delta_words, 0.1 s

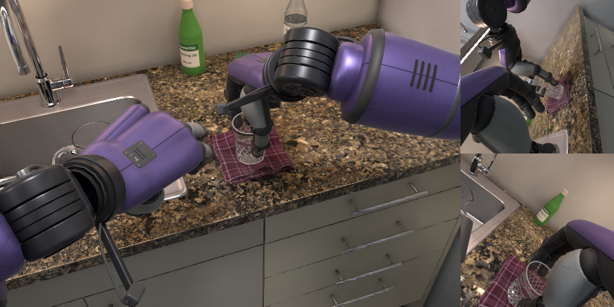R 15 636 777, -4 99 15, -30 -16 94, 64, tips 26 28 218, 42 118 220, 11 119 219, -18 75 98, -39 73 89. L -138 590 583, -13 82 56, -69 32 -64, 73, tips 26 -32 217, 42 -131 219, 11 -132 219, -18 -70 115, -38 -68 104. Camera 713, -3 67 74, 100 4 0

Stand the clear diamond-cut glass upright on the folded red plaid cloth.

R up 1 open 3t500498500i500502500m500502500r500500500l500500501 L right 0 open 1t500500500i500500500m500500500r500500500l501500500
